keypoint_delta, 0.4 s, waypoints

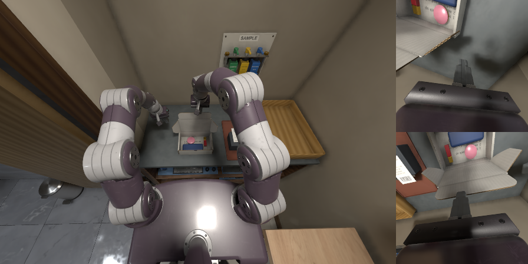R 10 571 523, -1 98 20, -100 -1 -1, 0. L -199 669 531, 21 95 21, -97 23 -8, 0. Base. Camera 1710, 0 83 55, 100 0 0

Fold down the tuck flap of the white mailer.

R500505487501500498501500499 L502500500496500501496501501 B499500500
